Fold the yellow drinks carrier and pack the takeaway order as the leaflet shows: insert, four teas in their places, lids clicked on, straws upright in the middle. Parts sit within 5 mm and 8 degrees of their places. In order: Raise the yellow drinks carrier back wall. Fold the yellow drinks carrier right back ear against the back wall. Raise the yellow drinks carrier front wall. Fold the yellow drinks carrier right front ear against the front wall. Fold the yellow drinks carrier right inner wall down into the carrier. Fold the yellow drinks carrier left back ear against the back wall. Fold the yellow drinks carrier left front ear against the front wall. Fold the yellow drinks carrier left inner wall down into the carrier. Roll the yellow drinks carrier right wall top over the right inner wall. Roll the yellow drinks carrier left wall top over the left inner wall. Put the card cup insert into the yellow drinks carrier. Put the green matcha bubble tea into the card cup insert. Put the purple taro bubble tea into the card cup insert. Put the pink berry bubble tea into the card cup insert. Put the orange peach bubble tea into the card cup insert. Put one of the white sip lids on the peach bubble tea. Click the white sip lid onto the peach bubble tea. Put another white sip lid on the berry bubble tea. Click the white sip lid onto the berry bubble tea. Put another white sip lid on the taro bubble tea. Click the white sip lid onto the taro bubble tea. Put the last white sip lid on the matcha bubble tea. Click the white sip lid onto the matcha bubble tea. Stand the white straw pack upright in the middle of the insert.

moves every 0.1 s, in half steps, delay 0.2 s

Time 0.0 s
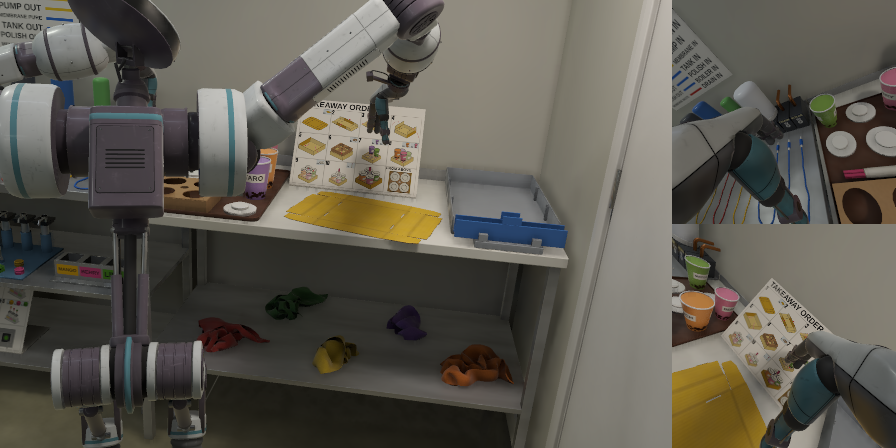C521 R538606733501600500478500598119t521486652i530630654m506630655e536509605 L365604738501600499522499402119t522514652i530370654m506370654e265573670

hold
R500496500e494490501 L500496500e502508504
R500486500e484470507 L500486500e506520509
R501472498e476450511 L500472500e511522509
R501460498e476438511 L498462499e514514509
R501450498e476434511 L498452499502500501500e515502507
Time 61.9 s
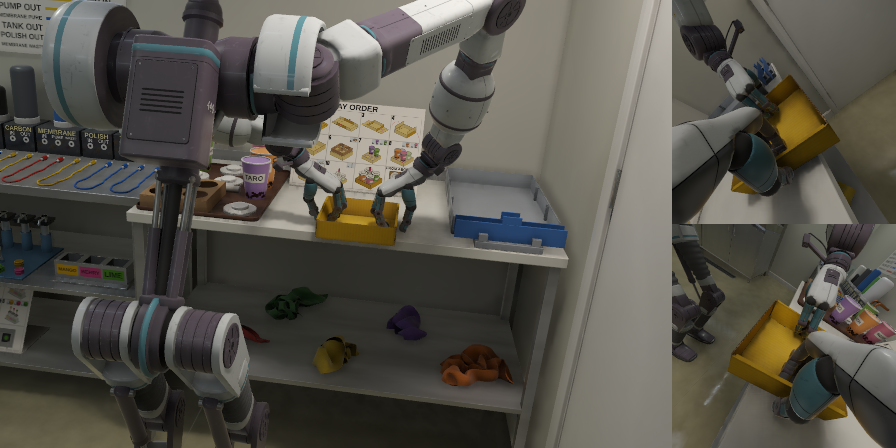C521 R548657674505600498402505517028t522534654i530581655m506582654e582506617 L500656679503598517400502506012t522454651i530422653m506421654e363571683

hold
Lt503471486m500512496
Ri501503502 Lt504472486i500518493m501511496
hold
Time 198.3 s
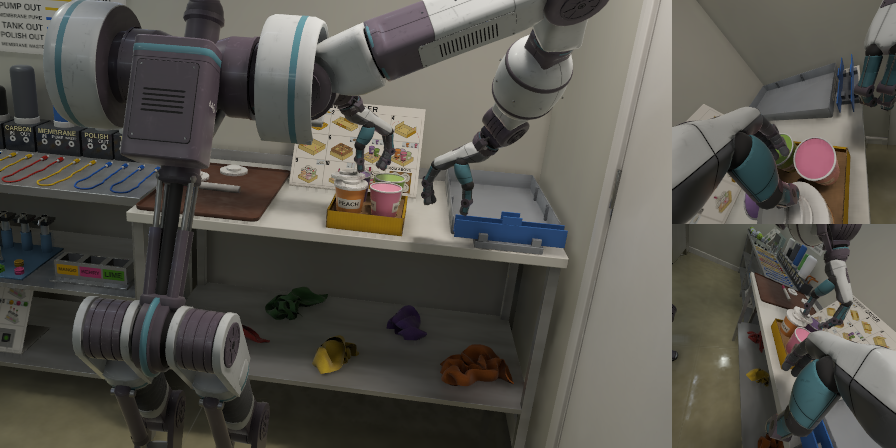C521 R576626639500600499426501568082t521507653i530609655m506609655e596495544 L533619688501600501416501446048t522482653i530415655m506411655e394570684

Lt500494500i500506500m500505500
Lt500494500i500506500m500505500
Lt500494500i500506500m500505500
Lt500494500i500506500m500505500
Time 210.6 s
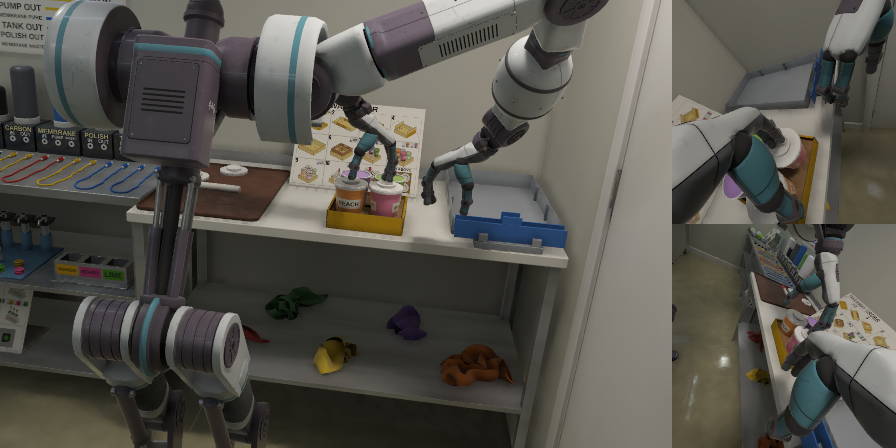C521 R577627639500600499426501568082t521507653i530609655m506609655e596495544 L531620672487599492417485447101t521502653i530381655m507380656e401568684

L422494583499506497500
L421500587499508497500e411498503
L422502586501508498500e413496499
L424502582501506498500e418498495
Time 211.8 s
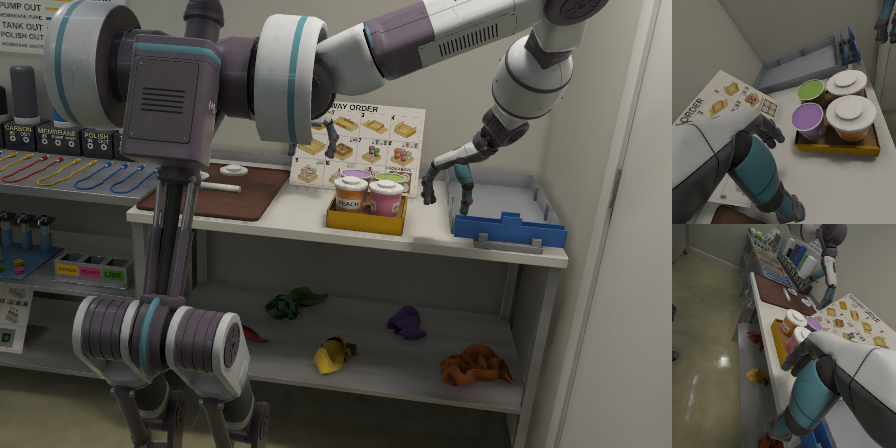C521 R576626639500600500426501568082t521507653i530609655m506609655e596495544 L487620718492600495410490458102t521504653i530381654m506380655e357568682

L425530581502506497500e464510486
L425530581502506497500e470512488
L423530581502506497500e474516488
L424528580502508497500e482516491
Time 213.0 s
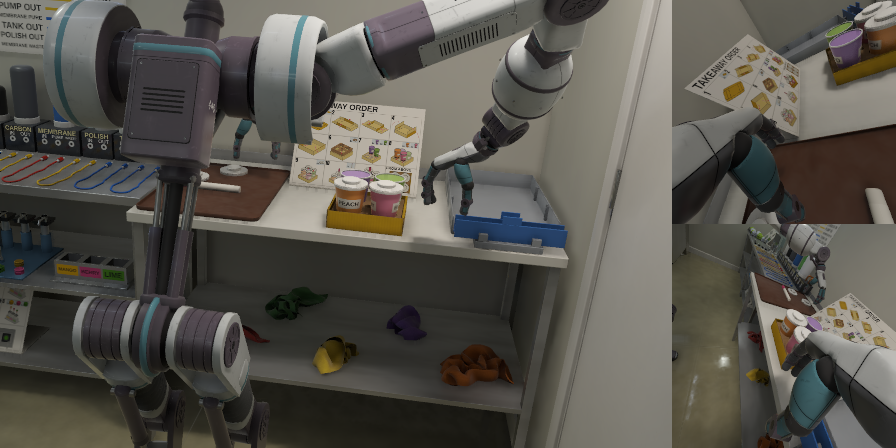C521 R576626639500600499426501568082t521507653i530609655m506609655e596494544 L443637766499600498404499471102t521504653i530381654m506380655e347578677

L431526575503506499500
L442520565504506498500
L462514542503504499500
L484506518
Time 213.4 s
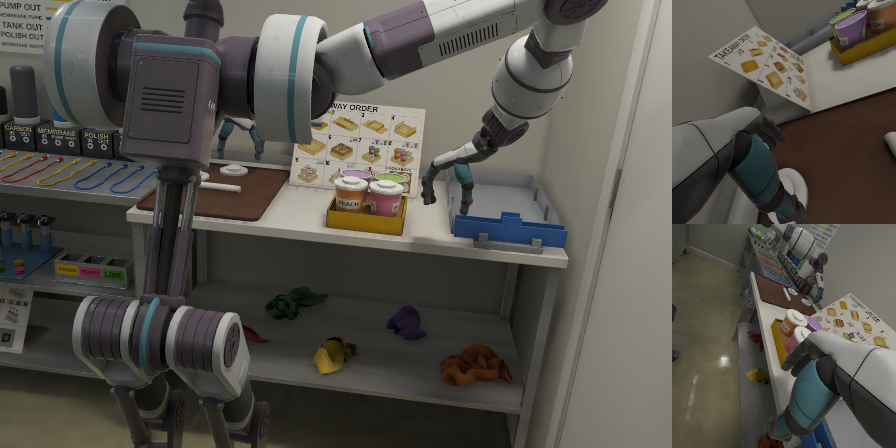C521 R576626639501600499426501568082t521507653i530609655m506609655e596494544 L427644785502600499403502476102t521504653i530381654m506380655e358579679

hold
hold
hold
hold
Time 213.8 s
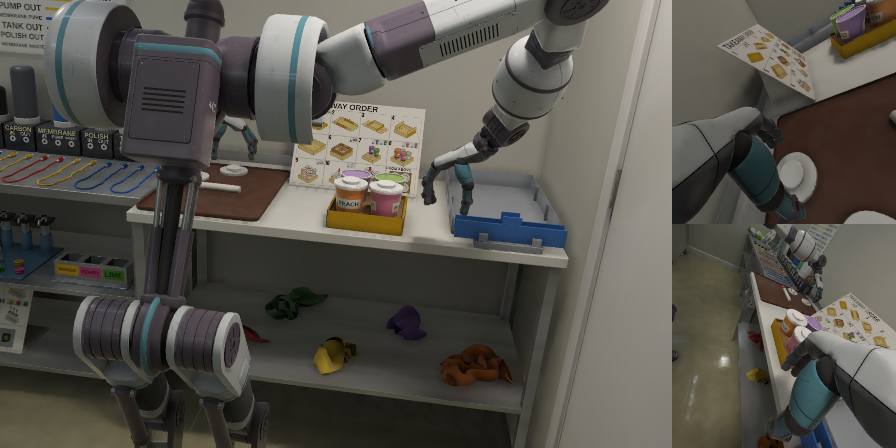C521 R577626639500600499426501568082t521507653i530609655m506609655e596494544 L422646790503600500403503478102t521504653i530381654m506380655e365577681

L504530500
L507558500
L507570497
L502552501
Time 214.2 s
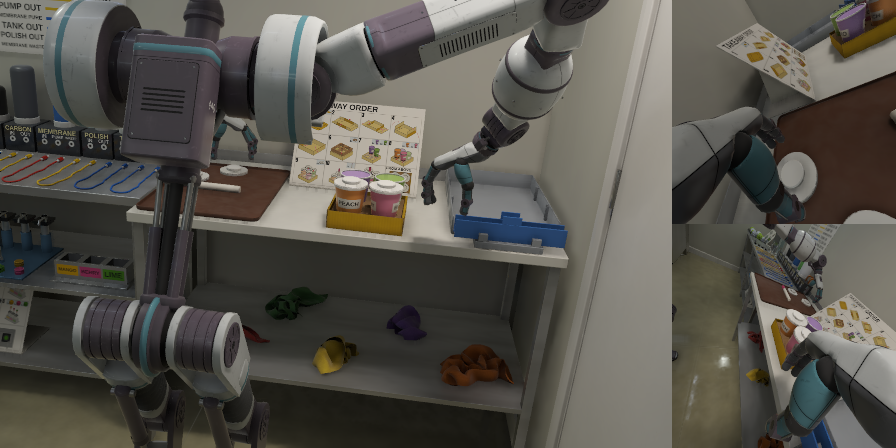C521 R576626639500600499426501568082t521507653i530609655m506609655e596494544 L422647790503600501403503478102t521504653i530381654m506380655e366578681

L499530502
hold
Lt500494500i500504500m500502500
Lt500493500i500506500m500505500
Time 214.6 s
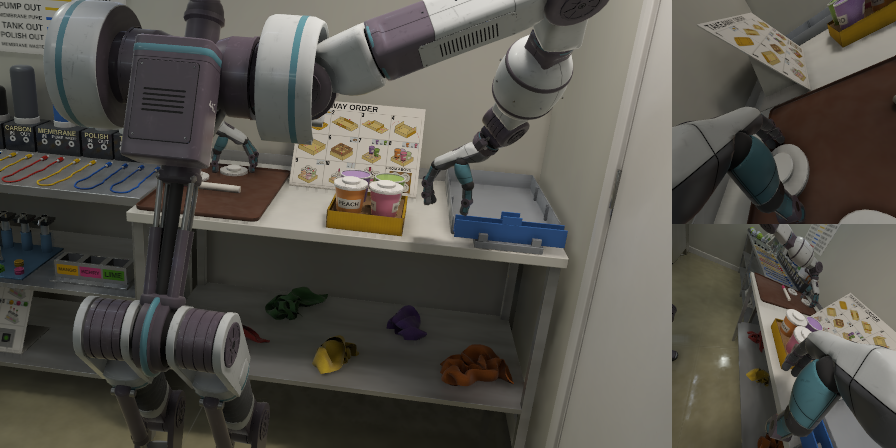C521 R576626639500600499426501568082t521507653i530609655m506609655e596494544 L423657790503600500403503478103t521504653i530381654m506381655e374581681

L498508499500502500500
Lt500491501i500506500
L500508500t500491501i500506500m500505500
Li500506500m500505500
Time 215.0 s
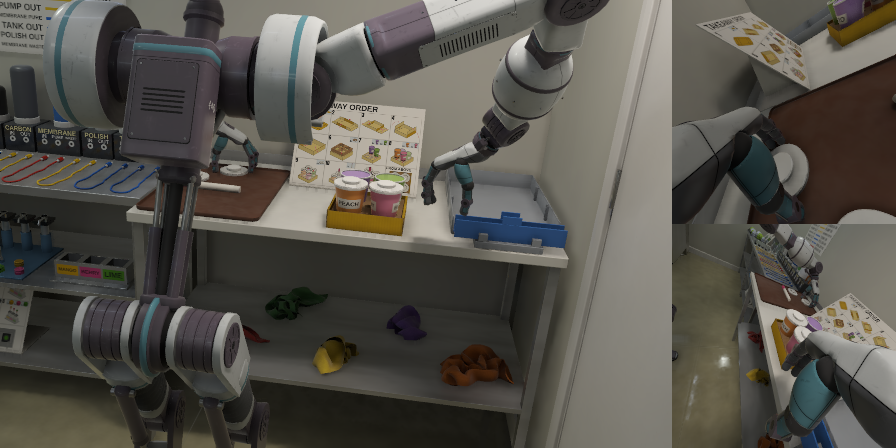C521 R576626638500600499426501568082t521507653i530609655m506609655e596495544 L422657790502600501402503478098t521503652i530386654m506381654e374581681

Li500506500
Li500506500m500505500
Lt500497500i500501500m500505500
Lm500505500
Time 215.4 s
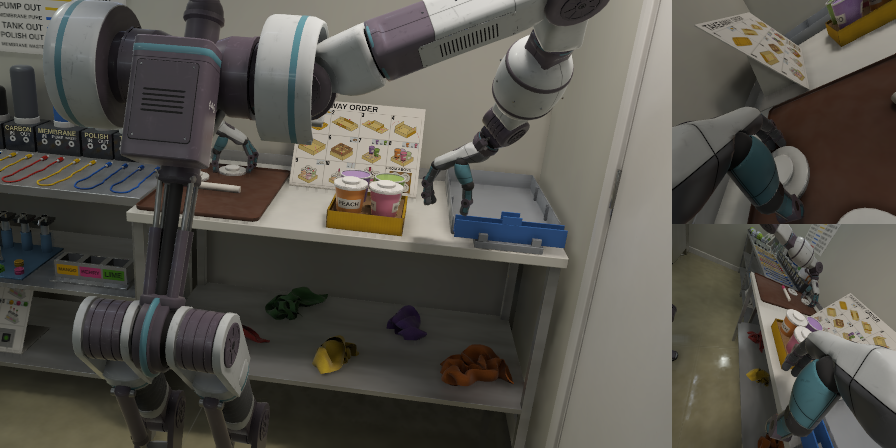C521 R576626638500600499426501568082t521507653i530609655m506609655e596495544 L423657790502600501402502479092t521501653i530393654m506384654e374581681

Lm500505500
Lm500505500
Lm500505500
Lm500505500
Lm500505500
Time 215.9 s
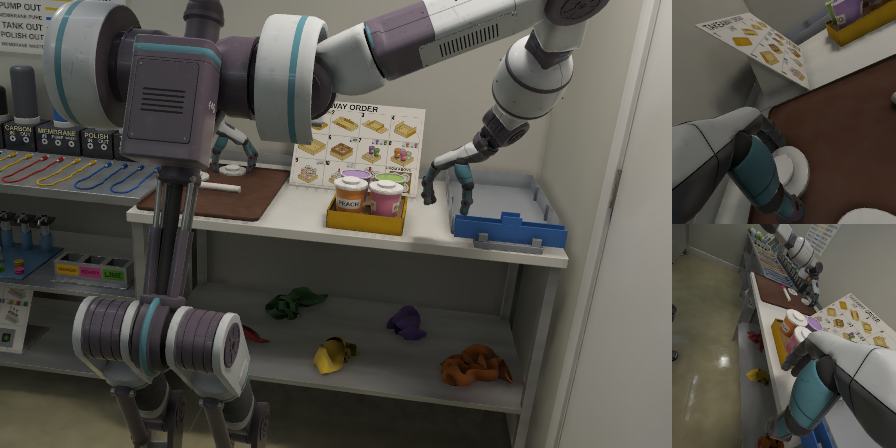C521 R576626638500600499426501568082t521507653i530609655m506609655e596495544 L423657790502600501402502479089t521501652i530393654m506390654e374581681

hold
Lt500493501i500503500m500501500
Lt500489501i500505500m500502500
Lt500488501i500506500
hold
hold
L500510500
L500510500499500502500
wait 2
L500506500
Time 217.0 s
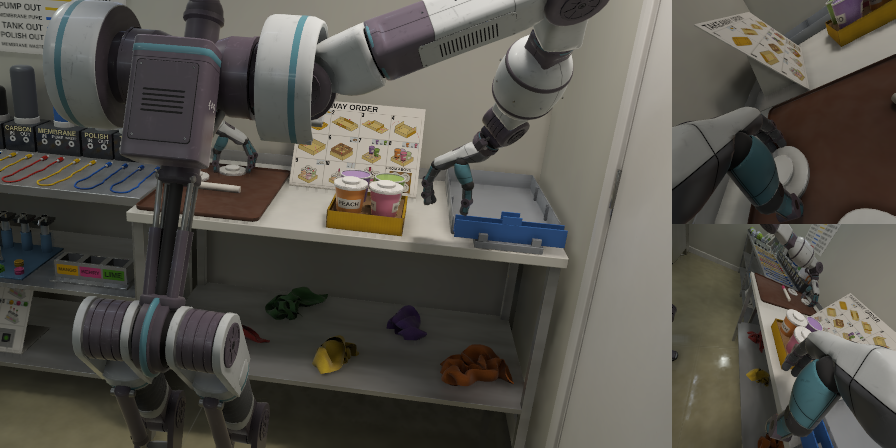C521 R576626638500600500426501568082t521507653i530609655m506609655e596495544 L423657790502600501402502479086t521500653i530394654m506391654e375581681

L500502500
L500494500
L500488500
L500488500
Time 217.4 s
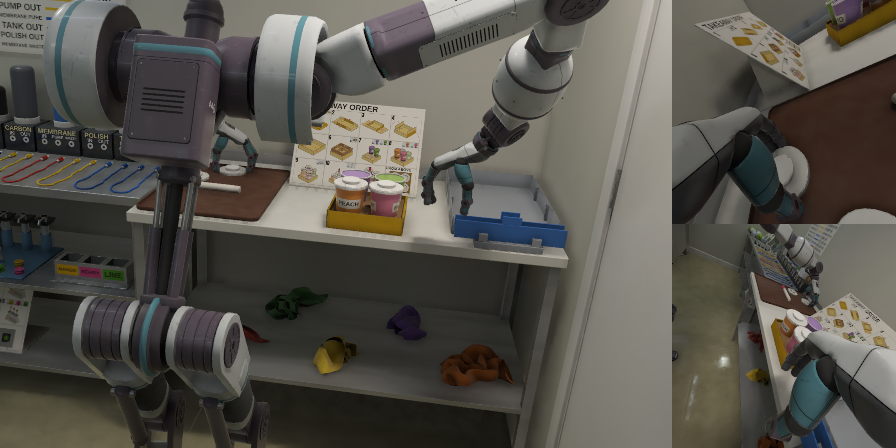C521 R576626638500600499426501568082t521507653i530609655m506609655e596495544 L423657790502600500402502479086t521500653i530394654m506391654e375581682

hold
hold
hold
Lt500494500i500504500m500504500
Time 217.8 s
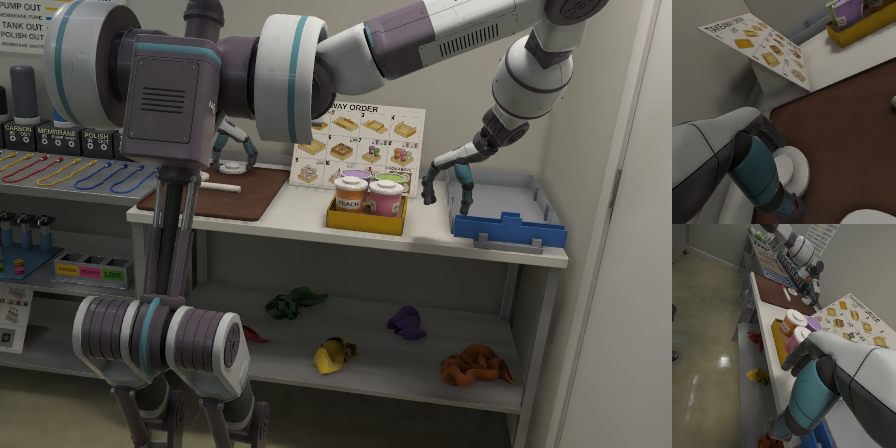C521 R576626638500600499426501568082t521507653i530609655m506609655e596494544 L423655790501600500402501479081t521496653i530396654m506392654e373580681

Lt500494500i500504500m500504500
Lt500496500i500502500m500502500
Lt500503500i500494500m500496500
Lt500509500i500486500m500491500
Lt500510500i500485500m500490500
